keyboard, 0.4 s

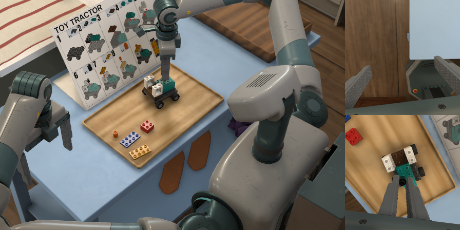R 15 1242 1313, 0 100 0, -10 0 99, 14. L -280 1109 841, 0 100 0, 61 0 79, 128. Camera 1358, 2 74 67, 100 -3 0

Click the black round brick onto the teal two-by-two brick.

R> f7 x14
